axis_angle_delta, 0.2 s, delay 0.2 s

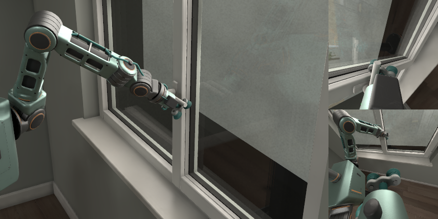R 386 -163 1539, 7 86 -51, 100 -6 3, 40. L 532 517 1288, 47 63 -62, -30 -54 -78, 40. Camera 1237 -781 1966, -47 78 -42, 86 51 0

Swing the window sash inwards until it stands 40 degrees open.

right position: -0.1 -0.1 0.0; rotation: 0.33 -0.55 -0.77 0.1
left position: -1.5 -3.1 0.4; rotation: -0.13 0.15 0.98 2.8
